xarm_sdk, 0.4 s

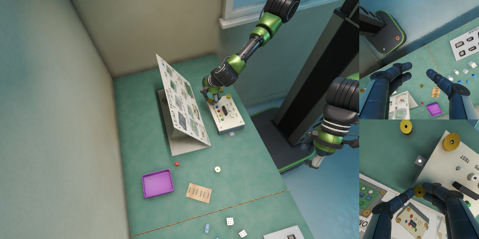R 496 -135 66, 0 1 -100, -46 89 1, 14, tips 0 -17 145, 12 15 146, -12 14 146. L 389 329 269, 0 0 -100, 65 76 1, 29, tips 0 23 145, 12 -22 147, -12 -23 147. Base. Camera 810 423 926, -13 -51 -85, -92 38 -9
right.set_servo_cartesian([495.5, -134.9, 65.7, 179.6, 0.5, -152.7])
right.set_gripper_position(97)
right.move_thumb(0.0, -17.2, 145.1)
right.move_index(11.5, 14.7, 146.1)
right.move_middle(-11.5, 13.7, 145.7)
left.set_servo_cartesian([388.8, 329.0, 268.5, 179.7, 0.0, 139.3])
left.set_gripper_position(193)
left.move_thumb(0.0, 23.3, 145.3)
left.move_index(11.5, -22.3, 147.0)
left.move_middle(-11.5, -22.5, 146.8)
base.move(0.0, 0.0, 0.0)

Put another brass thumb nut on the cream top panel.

right.set_servo_cartesian([495.2, -134.2, 66.1, 179.9, 0.0, -212.1])
right.set_gripper_position(2)
right.move_thumb(0.0, 0.4, 138.0)
right.move_index(11.5, 2.3, 141.6)
right.move_middle(-11.5, 3.2, 141.5)
left.set_servo_cartesian([388.8, 329.4, 268.4, 179.7, 0.0, 139.3])
left.set_gripper_position(194)
left.move_thumb(0.0, 23.4, 145.3)
left.move_index(11.5, -22.4, 146.9)
left.move_middle(-11.5, -22.2, 146.7)
base.move(-0.1, 0.1, 0.0)
